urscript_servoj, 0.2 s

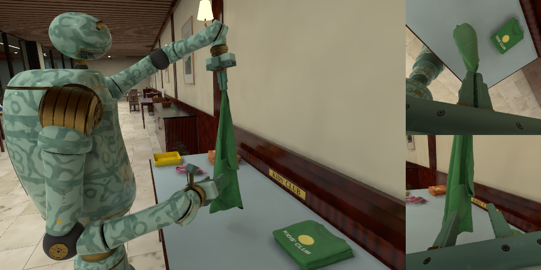R joints -13 1 4 119 96 -59 -77, 410 -119 326, 70 71 0, 67 -66 34, 47. L joints 122 13 -98 61 158 -117 129, 517 66 625, 7 -13 -99, 64 -75 14, 3. Torso joints 494. Base. Camera 167 -831 659, 27 93 -23, 96 -28 -3
servoj([-0.2339, 0.0142, 0.0770, 2.0731, 1.6823, -1.0295, -1.3365]) # right
rq_move(145) # right
servoj([2.1378, 0.2287, -1.7120, 1.0604, 2.7621, -2.0493, 2.2521]) # left
rq_move(248) # left
set_torso([0.494])
set_base([0.000, 0.000, 0.0000])

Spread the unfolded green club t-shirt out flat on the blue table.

servoj([-0.2263, 0.0077, 0.0698, 2.0663, 1.6711, -1.0262, -1.3366]) # right
rq_move(242) # left
set_base([0.000, 0.000, 0.0001])
